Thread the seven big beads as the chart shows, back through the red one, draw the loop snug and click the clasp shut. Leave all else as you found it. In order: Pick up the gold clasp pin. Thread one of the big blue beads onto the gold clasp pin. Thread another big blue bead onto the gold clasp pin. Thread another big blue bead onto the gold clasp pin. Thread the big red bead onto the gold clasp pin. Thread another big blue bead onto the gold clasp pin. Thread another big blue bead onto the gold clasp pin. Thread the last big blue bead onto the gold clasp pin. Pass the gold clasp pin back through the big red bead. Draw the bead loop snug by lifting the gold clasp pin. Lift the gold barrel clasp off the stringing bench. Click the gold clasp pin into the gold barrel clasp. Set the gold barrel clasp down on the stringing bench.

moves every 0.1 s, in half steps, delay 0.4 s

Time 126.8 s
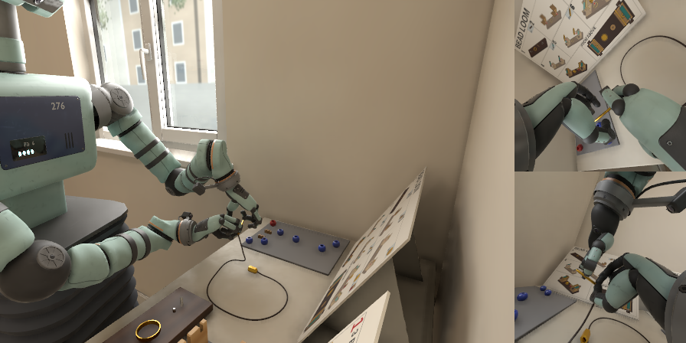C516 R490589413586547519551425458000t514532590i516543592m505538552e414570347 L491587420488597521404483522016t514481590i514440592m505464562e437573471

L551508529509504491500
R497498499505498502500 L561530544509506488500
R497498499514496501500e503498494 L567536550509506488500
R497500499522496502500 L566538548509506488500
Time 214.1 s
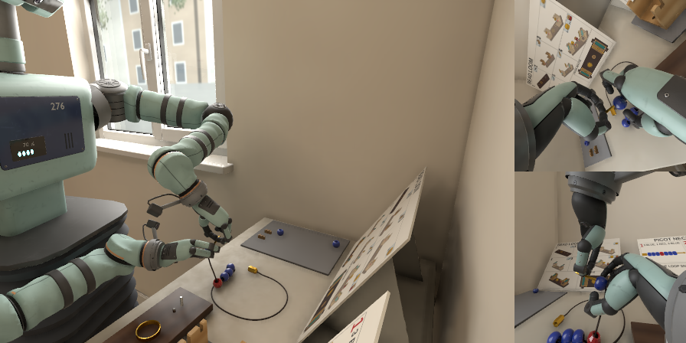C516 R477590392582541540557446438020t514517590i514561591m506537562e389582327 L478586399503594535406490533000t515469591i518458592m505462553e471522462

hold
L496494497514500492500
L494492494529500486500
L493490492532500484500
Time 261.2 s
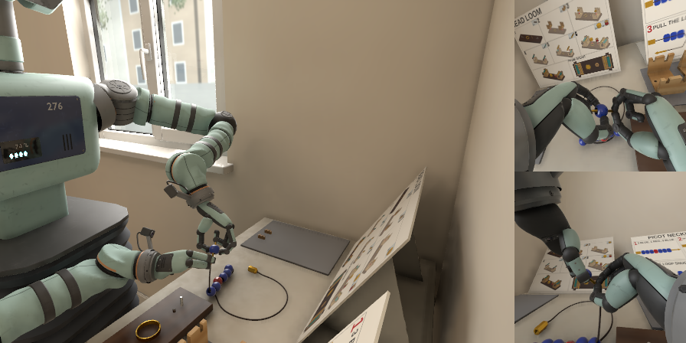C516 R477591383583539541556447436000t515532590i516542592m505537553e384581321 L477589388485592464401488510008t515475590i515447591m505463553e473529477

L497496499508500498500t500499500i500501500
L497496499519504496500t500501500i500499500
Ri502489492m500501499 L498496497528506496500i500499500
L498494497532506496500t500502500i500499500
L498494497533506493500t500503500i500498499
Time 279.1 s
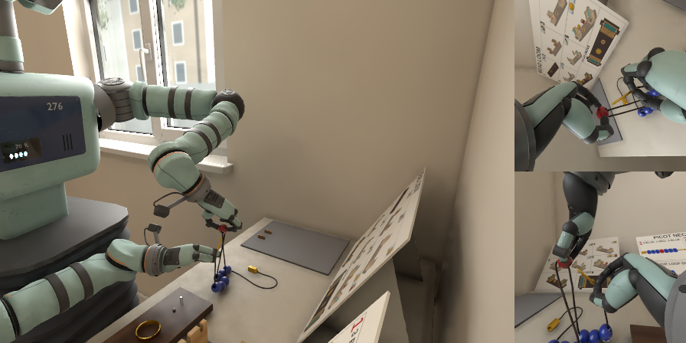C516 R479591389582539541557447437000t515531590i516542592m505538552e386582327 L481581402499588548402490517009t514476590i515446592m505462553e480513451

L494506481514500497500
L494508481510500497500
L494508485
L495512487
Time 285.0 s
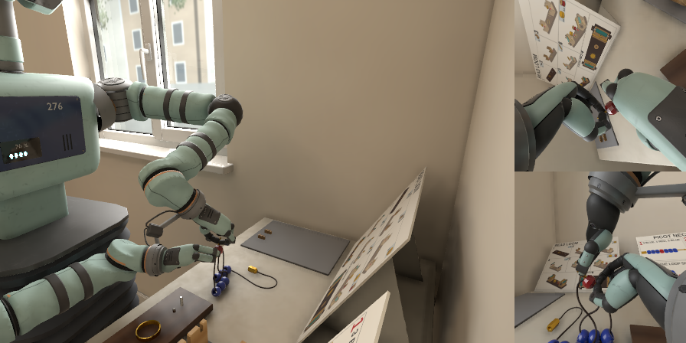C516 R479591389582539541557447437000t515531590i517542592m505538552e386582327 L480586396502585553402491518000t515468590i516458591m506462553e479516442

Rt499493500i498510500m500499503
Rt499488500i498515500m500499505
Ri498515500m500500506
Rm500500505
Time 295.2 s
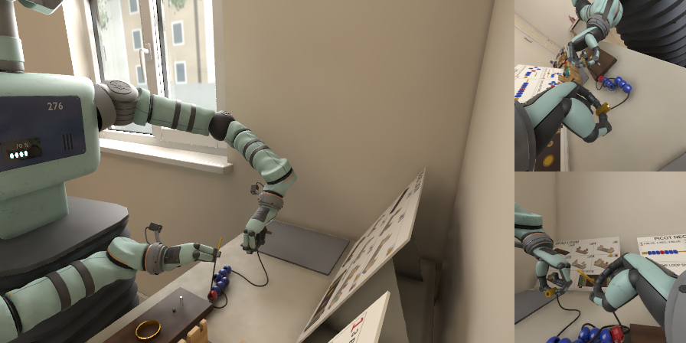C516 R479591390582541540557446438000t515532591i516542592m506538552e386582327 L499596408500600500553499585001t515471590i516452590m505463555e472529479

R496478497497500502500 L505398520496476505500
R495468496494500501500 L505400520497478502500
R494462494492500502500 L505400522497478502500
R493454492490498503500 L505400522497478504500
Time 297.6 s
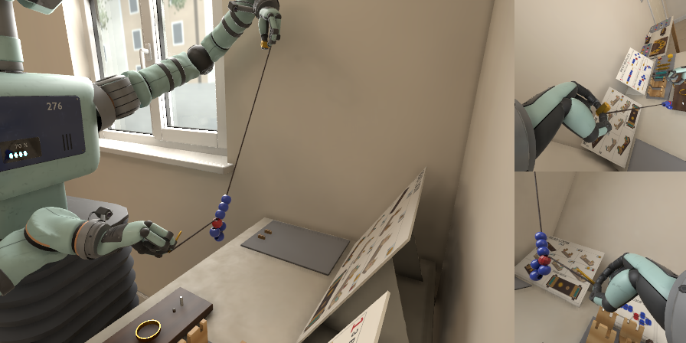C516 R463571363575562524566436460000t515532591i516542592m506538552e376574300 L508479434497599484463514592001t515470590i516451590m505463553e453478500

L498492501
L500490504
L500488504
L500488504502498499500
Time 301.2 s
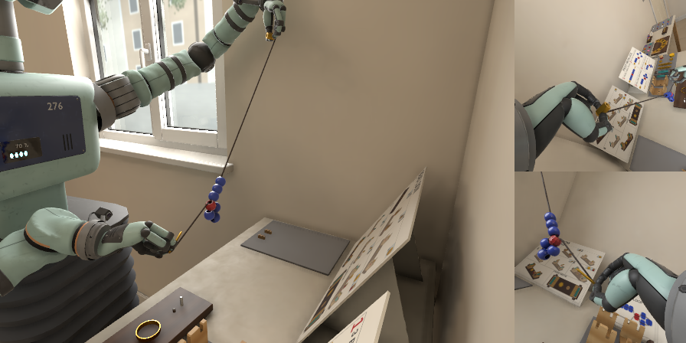C516 R463571363574562524566436461000t515532591i516542592m506538552e376573299 L511474439497599484462514592001t515470590i516451591m505463553e455476498

hold
hold
hold
hold
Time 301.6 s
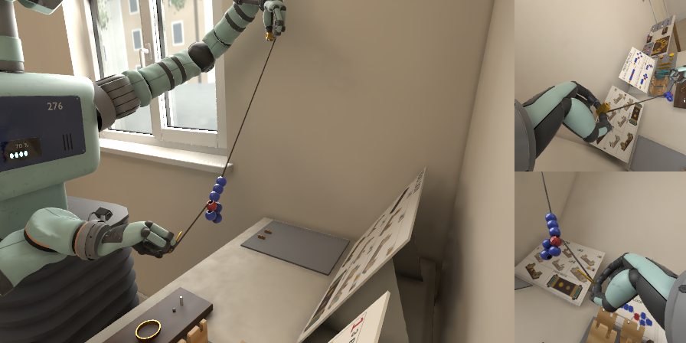C516 R463571363574562524566436461000t515532591i516542592m506538552e376573299 L511474439497599484462514592001t515470590i516451591m505463553e455476498

hold
hold
hold
hold
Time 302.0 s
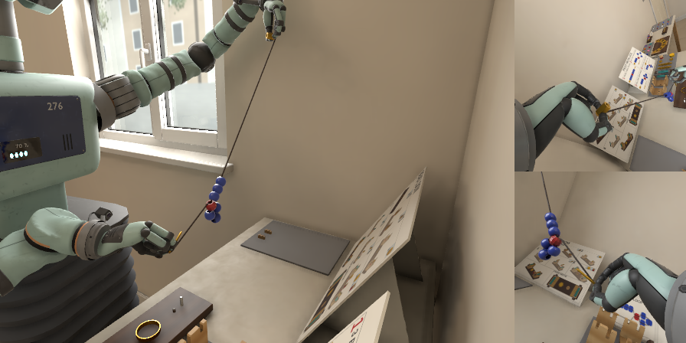C516 R463571363574562524566436461000t515532591i516542592m506538552e376573299 L511474439497599484462514592001t515470590i516451591m505463553e455476498

hold
hold
hold
hold
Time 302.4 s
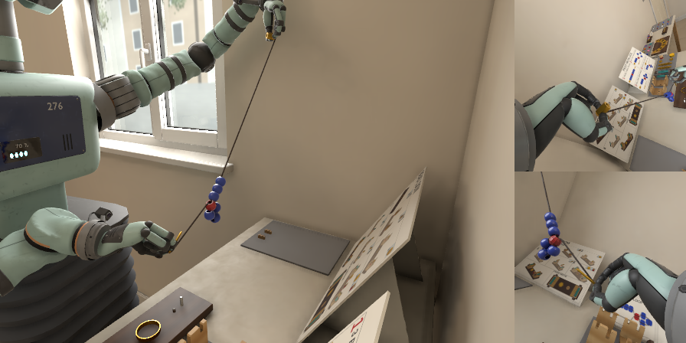C516 R463571363574562524566436461000t515532591i516542592m506538552e376573299 L511474439497599484462514592001t515470590i516451591m505463553e455476498

hold
hold
hold
hold
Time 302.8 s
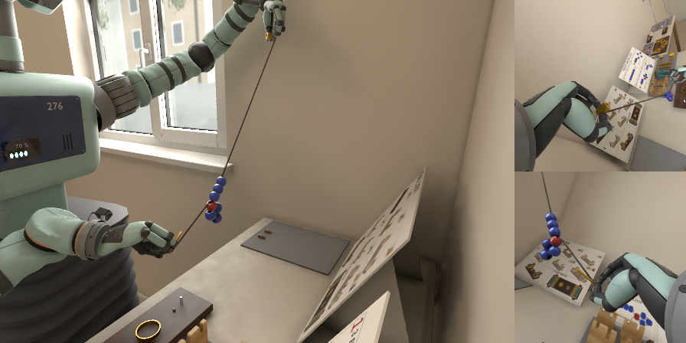C516 R463571363574562524566436461000t515532591i516542592m506538552e376573299 L511474439497599484462514592001t515470590i516451591m505463553e455476498

hold
hold
hold
hold
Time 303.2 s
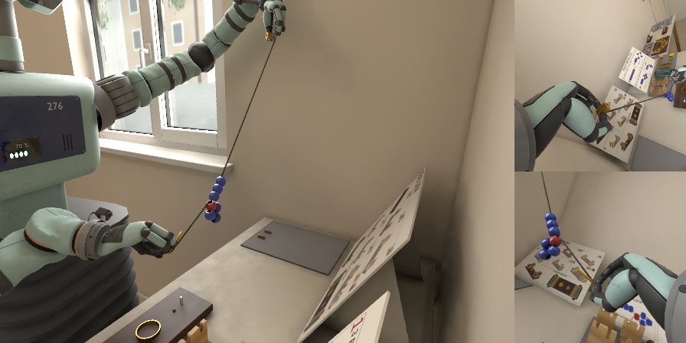C516 R463571363574562524566436461000t515532591i516542592m506538552e376573299 L511474439497599484462514592001t515470590i516451591m505463553e455476498

hold
R494496494498500501500 L492510493502494499500
R492498490 L489530488504486500500
R493498495497502499500 L487546489506484499500
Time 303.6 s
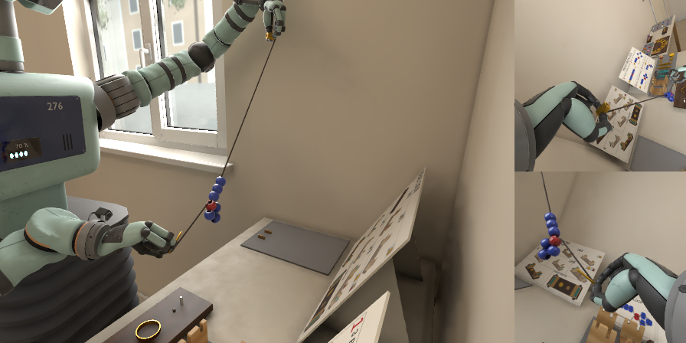C516 R463571363574562524566436461000t515532591i516542592m506538552e376573299 L511474439497599484462514592001t515470590i516451591m505463553e455476498

R494496501497502499500e505500502 L485556490504484500500
R499496514497500499500e514502508 L485564490505484502500
R505496525497500499500e521508521 L486570492505486502500
R515498535496500500500 L486568492504486500500
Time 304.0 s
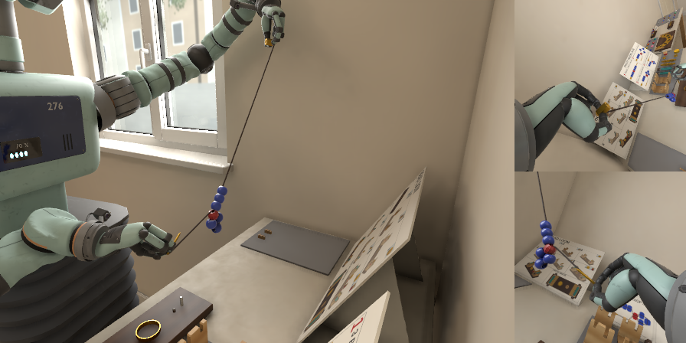C516 R462572362574563523567436461000t515532591i516542592m506538552e375573298 L510479438499599486456512589001t515470590i516451591m505463553e453477500

R522498547 L485564490504484500500
R529498560497500499500 L485558490505484502500
R532500562497500499500e548512561 L487550489505486502500
R528512537497500499500e535502533 L495534482504486500500
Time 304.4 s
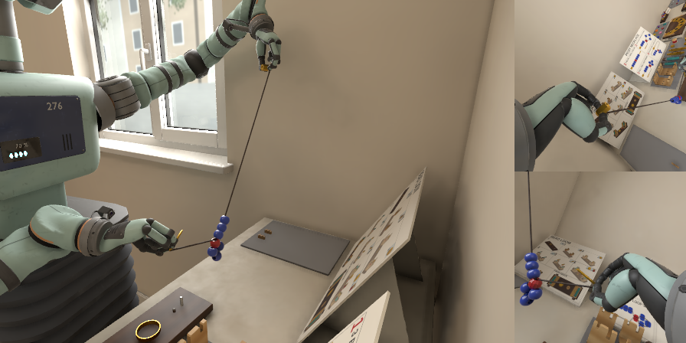C516 R464572367574564521566435463000t515532591i516542592m506538552e379575303 L507496436500600491445508583001t515470590i516451591m505463553e448481507

R518522508e516496507 L501522477504484500500
R515526494498500501500 L503516473507484501500
R514528492 L503514473507484501500
R515530494497500499500 L504516475504484500500
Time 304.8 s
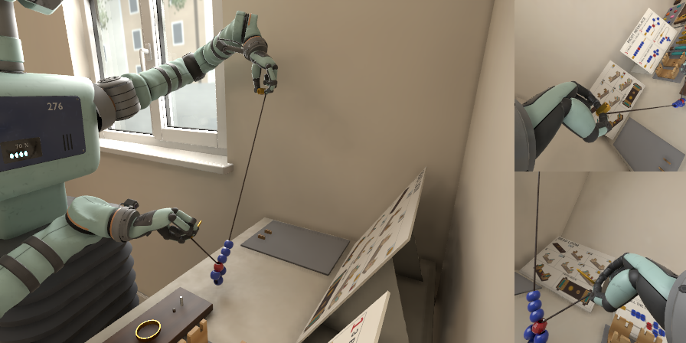C516 R471573378575564519566434464000t515532591i516542592m506538552e388578314 L505508433500600494436504576001t515470590i516451591m505463553e446483509

R516528496496500500500 L503518477504484500500e516494484
R516526496 L504518479504486500500
R513526495497500499500 L503518477506486499500
R508514498497500499500 L500524484506484499500
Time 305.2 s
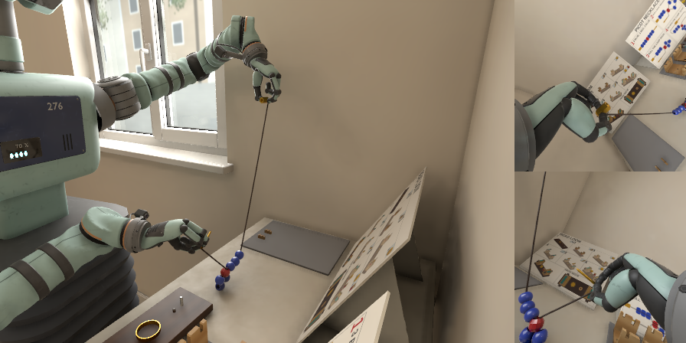C516 R475580377574564518566433465000t515532591i516542592m506538552e389577314 L507512428500600499427501568001t515470590i516451591m505463553e451483505

R504502503497500499500 L499532494504484500500
R501498506496500500500 L497540499504484500500
R502498508 L495548498504486500500
R507498508498500501500 L488562486505486502500
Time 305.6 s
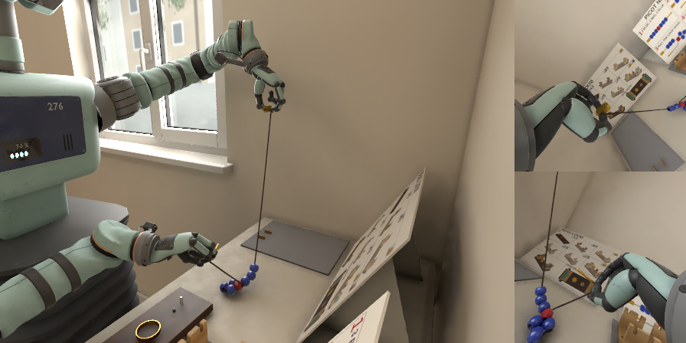C516 R479586377574565516566433466000t515532591i516542592m506538552e390577314 L508518424500600503419498559001t515470590i516451591m505463553e454482501

R512498505e519492505 L480576472504488500500
R515498503497500499500 L473590464504488500500
R516498505497500499500 L471594461504488500500
R517498506497500499500 L470596462504486500500
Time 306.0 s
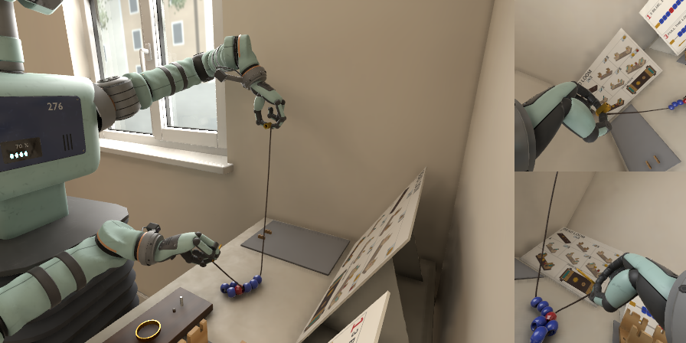C516 R480586379574565515566432468000t515532591i516542592m506538552e392577316 L507529423499600506413496549001t515470590i516451591m505463553e457484500

R517498506497500499500 L470596462504486500500
R516498505 L470596462504486500500
R514498504498500501500 L471596461504486500500
R512498505 L476594456504488500500e540552427
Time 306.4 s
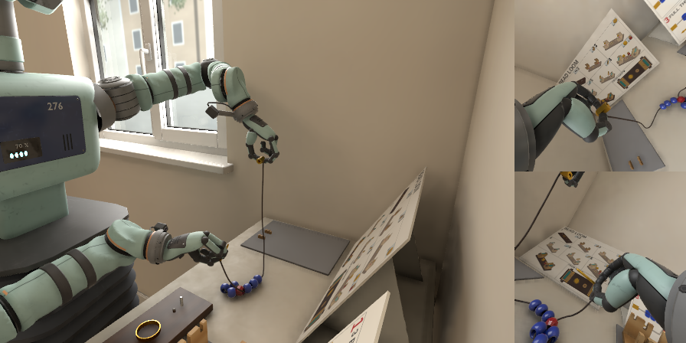C516 R484586380574565513566431469000t515532591i516542592m506538552e395575318 L502550416498599510409494540001t515470590i516451591m505463553e465490492

R512496505497500499500 L477590455504488500500
R511498503 L483572461504488500500
R508498502497500499500 L489554467502492499500
L492528482500496500500
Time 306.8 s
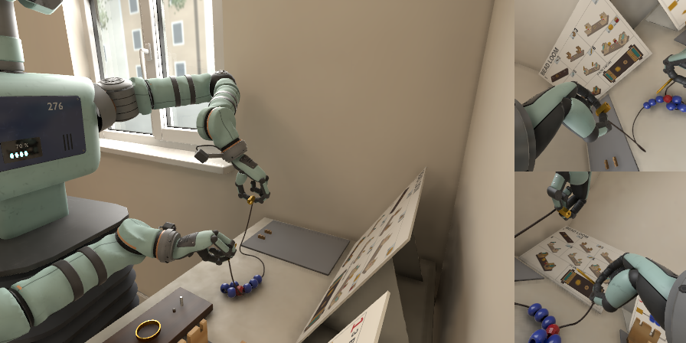C516 R488587381574566512566431470000t515532591i516542592m506538552e398575320 L496572407496599513405492530001t515470589i516451591m505463553e474501479

hold
hold
hold
hold
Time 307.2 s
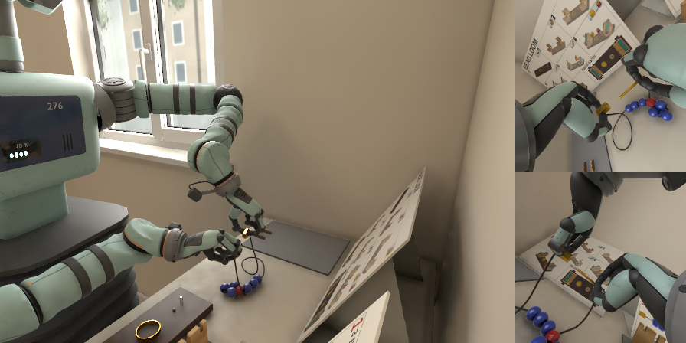C516 R490587381574566511566430472000t515532591i516542592m506538552e400574321 L494585401495599515403492524001t515470589i516451591m505463553e478509469

hold
hold
hold
hold
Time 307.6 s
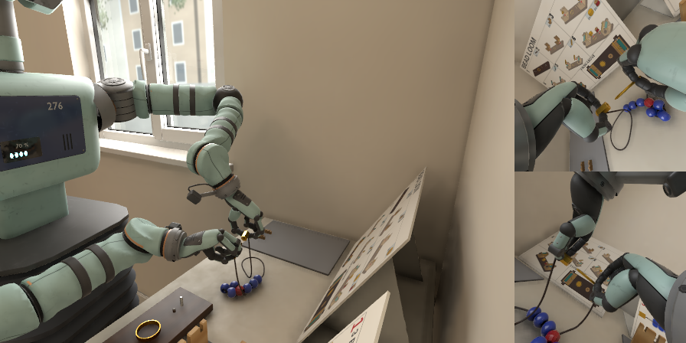C516 R490587382575566511566430472000t515532591i516542592m506538552e400574321 L494585401495599515403492524001t515470589i516451591m505463553e478510468

hold
hold
hold
hold
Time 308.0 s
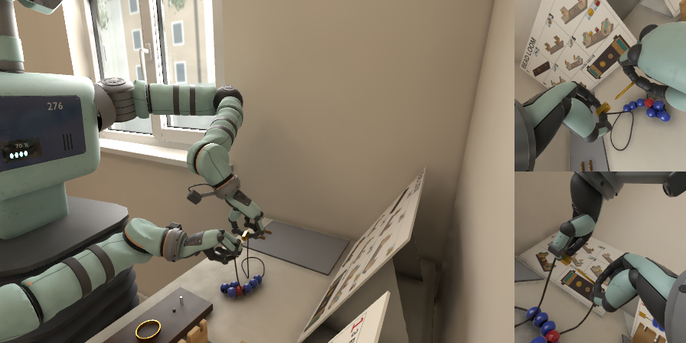C516 R490587382574566511566430472000t515532591i516542592m506538552e400574321 L494585401495599515403491524001t515470589i516451591m505463553e478510468

hold
hold
hold
hold
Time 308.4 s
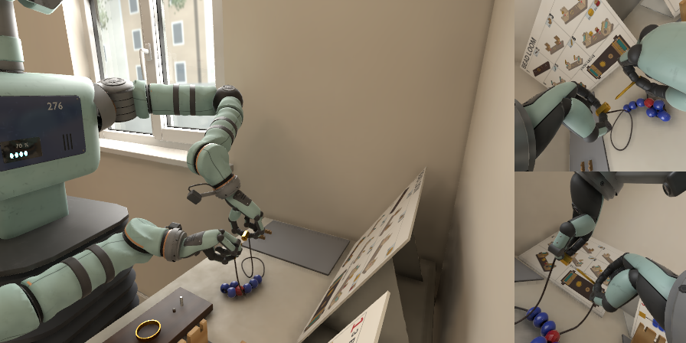C516 R490587382574566511566430472000t515532591i516542592m506538552e400574321 L494585401495599515403492524001t515470589i516451591m505463553e478510468

hold
hold
hold
hold
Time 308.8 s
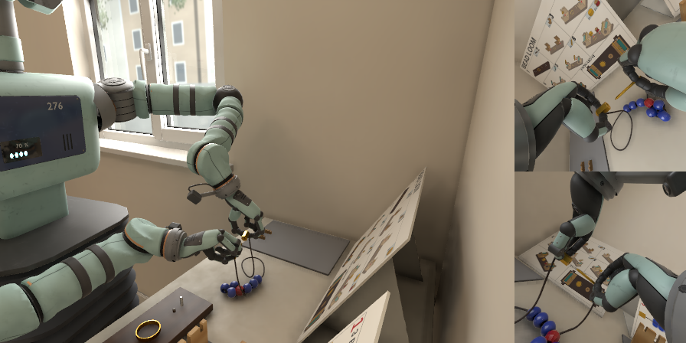C516 R490587382574566511566430472000t515532591i516542592m506538552e400574321 L494585401495599515403492524001t515470589i516451591m505463553e478510468

hold
hold
hold
hold
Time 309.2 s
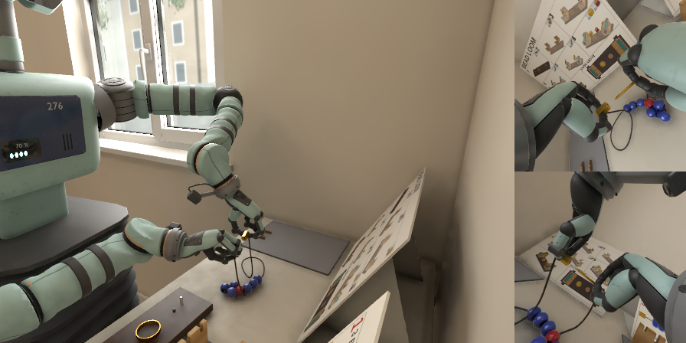C516 R490587382574566511566430472000t515532591i516542592m506538552e400574321 L494585401495599515403492524001t515470589i516451591m505463553e478510468

R501496506 L497498499502498499500
R502494512 L497498499503498498500
R501494513
R501494513 L497496499
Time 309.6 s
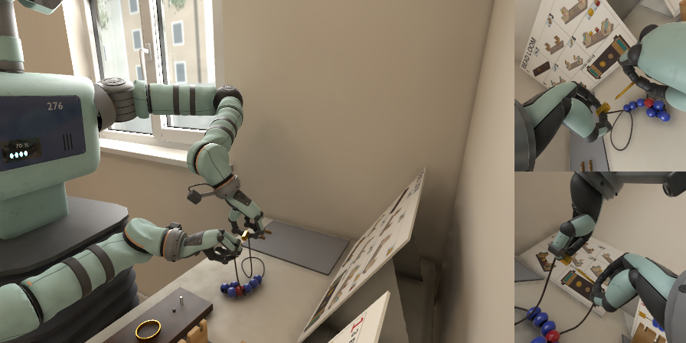C516 R490587382574566511566430472000t515532591i516542592m506538552e400574321 L494585401495599515403492524001t515470589i516451591m505463553e478510468

R502494515
R502492515
R502492515499502494500
R502494515497504486500e510498517
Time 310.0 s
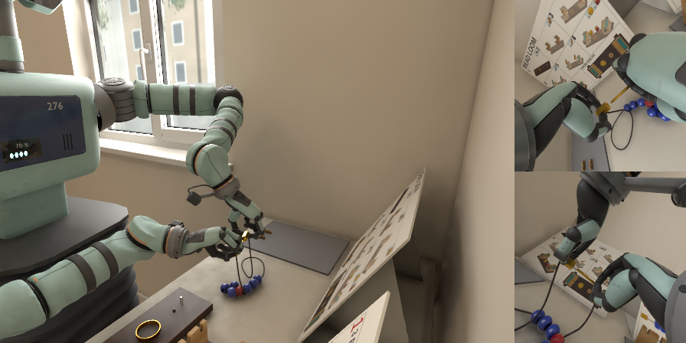C516 R491586385574566511566430472000t515532591i516542592m506538552e401574324 L494585401496599516403492523001t515470589i516451591m505463553e478510467

R499496514496504481500
R499494514496502481500 Lt504483490i504517489
R499494514496502481500
R499494514496502484500
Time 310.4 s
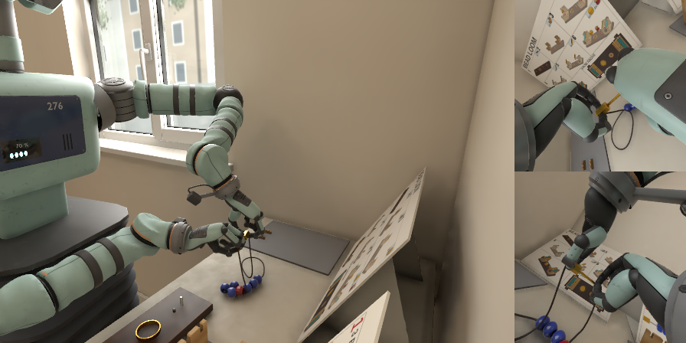C516 R492585387577564509563428471000t515532591i516542592m506538552e402574327 L494585401496599517403492523001t514470589i516451591m505463553e478510468

R499496510497502490500
R498496508
hold
hold
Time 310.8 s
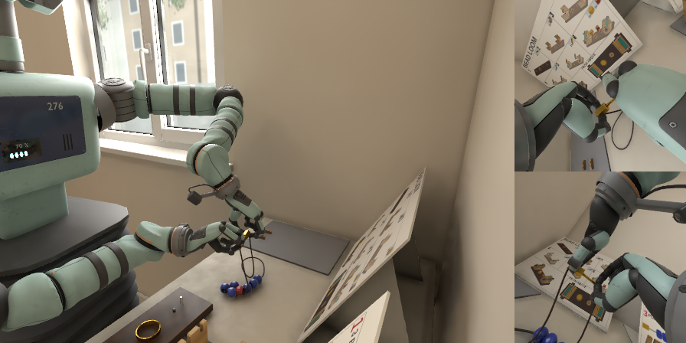C516 R493585389585552505551418473000t515532591i516542592m506538552e403574331 L494585401496599516403492523001t513470590i515451591m505463553e478510468

hold
R495498496
R493500488
R494500490
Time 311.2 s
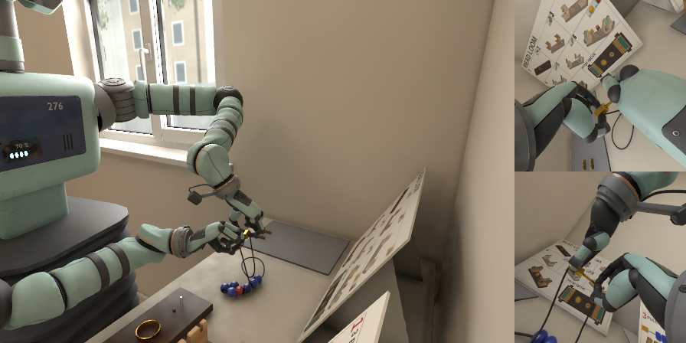C516 R493585389586551504550418473000t515532591i516542592m506538552e403574331 L494585401496599516403492523001t513470589i515451591m505463553e478510468

R496498493
hold
hold
hold
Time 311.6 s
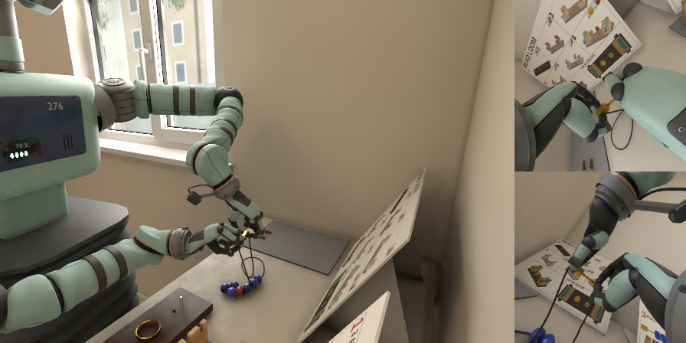C516 R492585388586551505550418473000t515532591i516542592m506538552e402575330 L494585401496599516403492523001t515471590i515452591m505463553e478510468

hold
Rt503518489i504484487
Rt501507497i502493496
Rt500499500i500500501
Rt500499500i500501500
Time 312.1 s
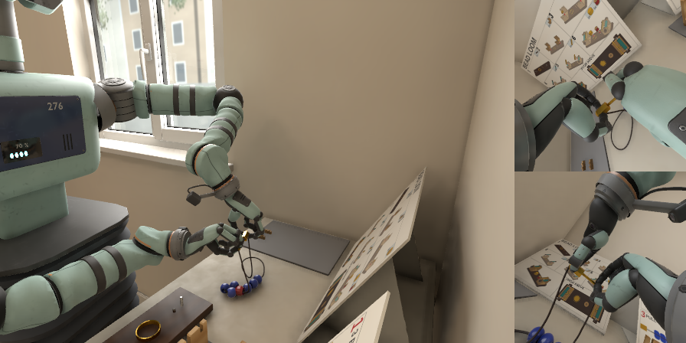C516 R492585388586551505550418473000t515532591i516542592m506538552e402575330 L494585401496599516403492523001t516471590i515452591m505463553e478510467

Rt500498499i500502500
Rt500497499i500503500
Rt500495500i499506500m500500501
Rt499491500i498512499m500499505
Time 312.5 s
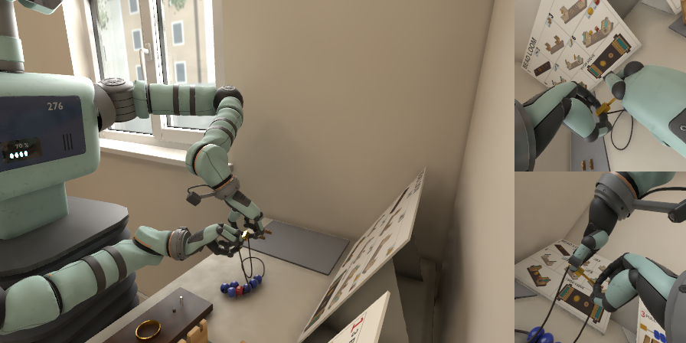C516 R492585388586551504550418473000t515531591i516543593m506538552e402575330 L494585401496599517403492523001t516471590i515452591m505463553e478510467

Rt499491500i498512499m500498506
Rt499495500m500499506
Rt500499500m500500505
Ri500501500
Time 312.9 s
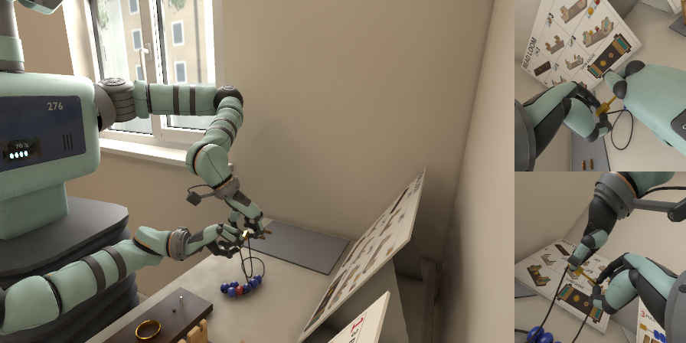C516 R492585388586551504550418473003t515527591i515547593m506538553e402575330 L494585401496599516403492523001t516471590i515452591m505463553e478510467

Rm500500502
hold
R496498497
R484502475
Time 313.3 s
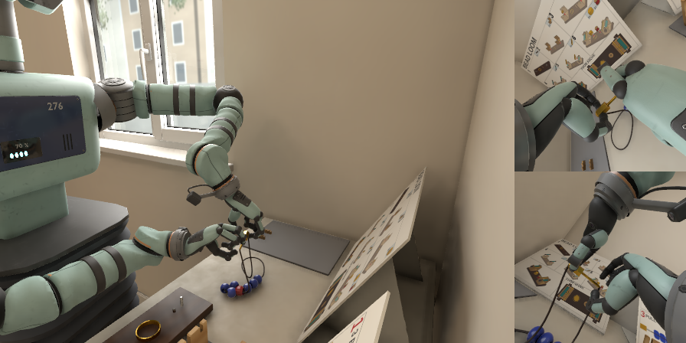C516 R492585388586551504550418473014t514521591i514558592m506537561e402575330 L494585401496599516403492523001t516471590i515452591m505463553e478510467

R466506451
R448498435e462504432
R438484429e454500422 L499498498
R430466436e447498426 L520518503495502498500
R427450447e448494435 L546540509486502496500
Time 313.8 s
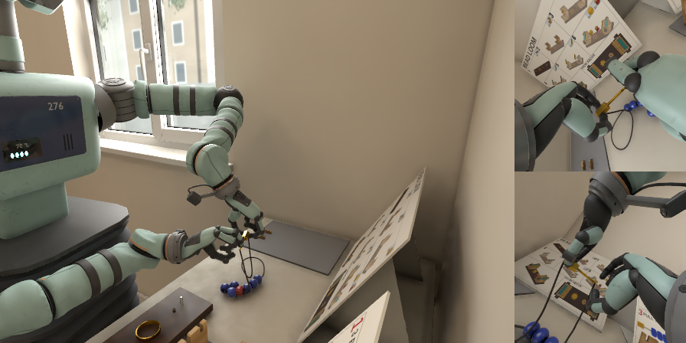C516 R488586383586551504550418473014t514521591i514558592m506536562e398576324 L494585401496599516403492523001t516471590i515452591m505463553e478510467

R428442453e451490440 L563558515480502497500
R429440455e451486445 L573570516477504497500
R436448460e455486452 L565578514481504495500
R447456466e462486461 L547582510485504494500
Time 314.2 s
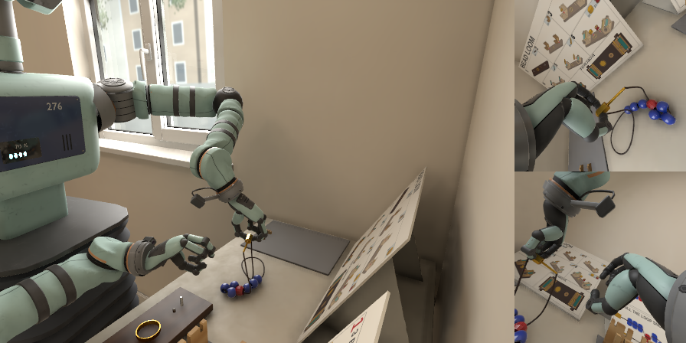C516 R474580369586551505550418473014t514521591i514558592m506536562e387575308 L499590401497599512403494524001t516471590i515452591m505463553e478514470

R468472479 L524572505491502496500
L507554501
R497496499 L501528502
hold
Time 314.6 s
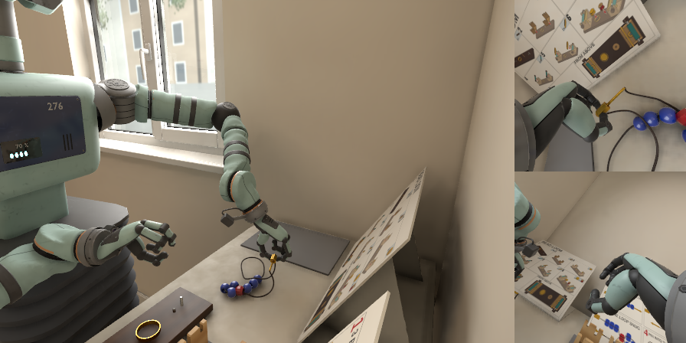C516 R461570361586551505550418473014t514521591i514558592m506536562e379573300 L512605403498600500404498527001t516471590i515452591m505463553e476522473

hold
L497498499
Rt500498500i500502500 L497498499t502485492i503513492
Rt499492500i499508500 Lt500494497i501506497
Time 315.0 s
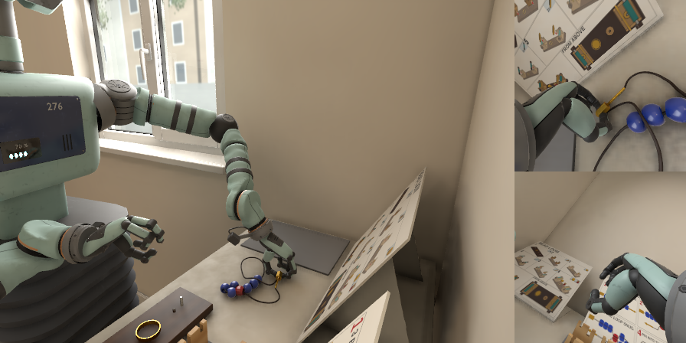C516 R459568359586551504550418473014t514521591i514558592m506536562e376572297 L514615403499600497404500527001t516471590i515452591m505463553e474531472

Rt499489502i499512501 L498496501t500501500i500501500
Rt499490501 Lt500501500i500499500
Lt501501500i500498500
Lt500501499i500498499
Lt500504500i499495500m500500501
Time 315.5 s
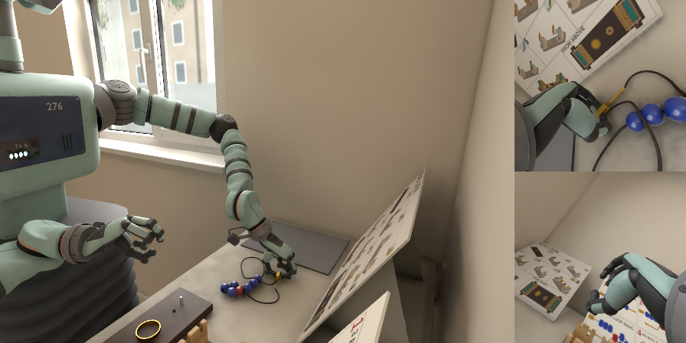C516 R459568359586551504550418473021t514516591i514563592m506536562e376572297 L514615403500600497404500527002t515472590i515451591m505463553e474531472

Lt498511500i498488500m500501505
Lt498514501i498485500m500501506
Lt498513501i498485501m500501506
Lt499509501i499490501m500500505
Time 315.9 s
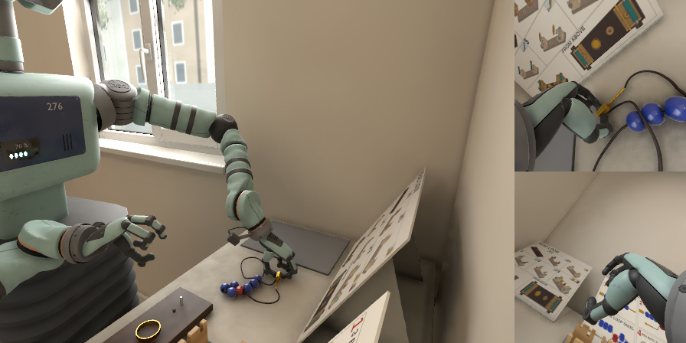C516 R459568359586551504550418473032t513509592i513570593m506536562e376572297 L514615403500600497404500527006t516474590i515449591m505463553e474531472

Lt499507501
Lt499505501i500497501
Lt499505501i500499501
Li500501501
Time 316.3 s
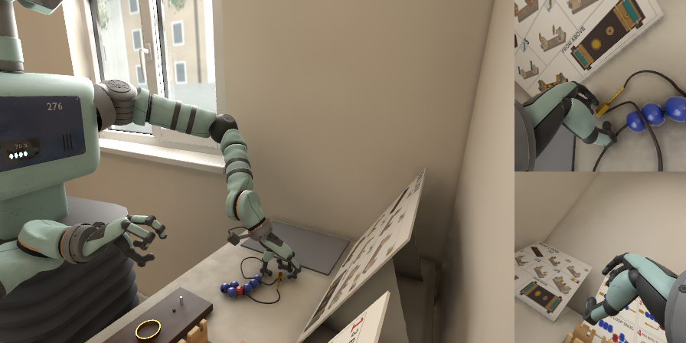C516 R459568359586551504550418473032t513509592i513570593m506536562e376572297 L514615403500600497404500527027t513488591i513432592m505464560e474531472

L498498501i500501500
L497494502
L497474502t500501501
L497448499500500500500t500499500e508462507
L499422498t501497500
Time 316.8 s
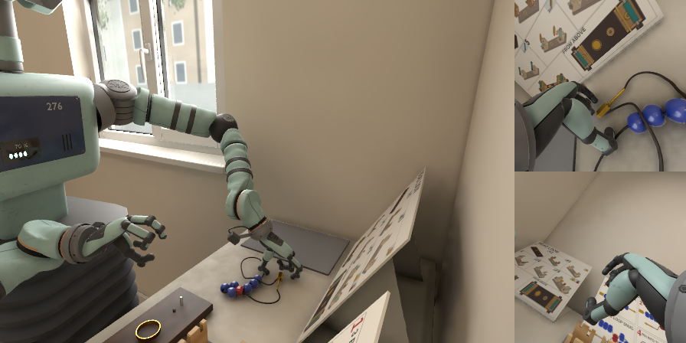C516 R459568359586551504550418473032t513509592i513570593m506536562e376572297 L514614403500600497404500527035t512494592i513429593m505464562e474530472

L499404498
L497396499
L497396499
L499406498e499438510
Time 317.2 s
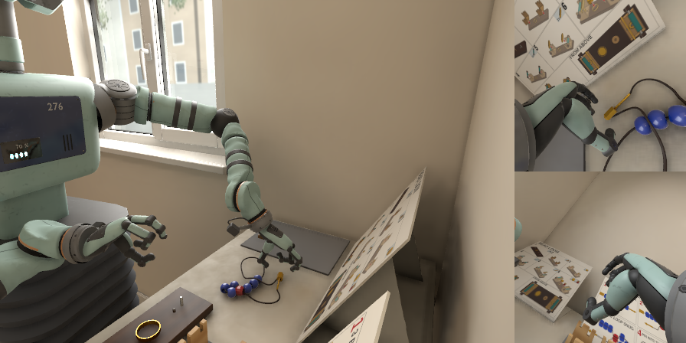C516 R459568359586551504550418473032t513509592i513570593m506536562e376572297 L514604403500600497404500527034t512494592i513429593m505464562e475523474

L499422498
L498454501
L498484501
hold
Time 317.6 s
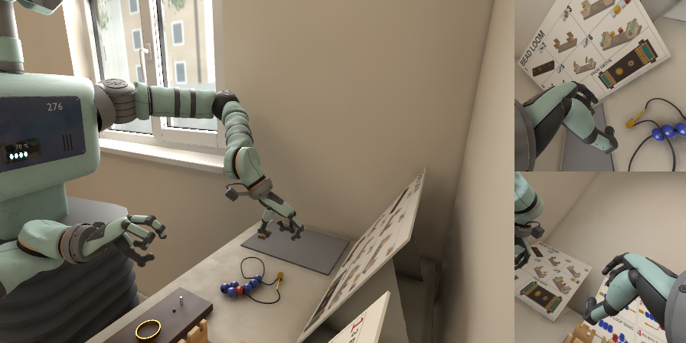C516 R459568359586551504550418473032t513509592i513570593m506536562e376572297 L514585403500600497404501527033t513492592i513429593m505464562e475513477

hold
hold
hold
hold
